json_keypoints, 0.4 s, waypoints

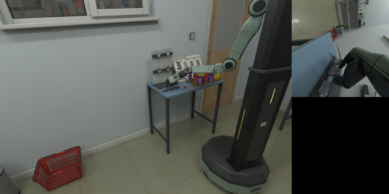R 507 477 56, 69 16 -71, -22 97 0, 19, tips 20 30 149, 20 83 151, 8 52 89, -14 48 80. Base. Camera -875 985 622, 89 -16 -43, -21 -98 -8
{"arm": {"points": [424.2, 457.8, 141.2, 511.3, 458.1, 56.4, 502.7, 495.8, 56.5], "thumb": [19.7, 29.8, 148.9], "index": [20.3, 83.2, 150.5], "middle": [8.3, 51.9, 89.3], "ring": [-13.6, 48.5, 79.5]}, "base": [0.0, 0.0, 0.000]}

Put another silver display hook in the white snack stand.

{"arm": {"points": [424.2, 457.3, 140.9, 510.6, 460.1, 55.9, 502.9, 492.9, 55.9], "thumb": [19.2, 34.3, 148.9], "index": [20.3, 77.7, 150.5], "middle": [8.0, 52.0, 89.4], "ring": [-13.6, 48.1, 79.6]}}
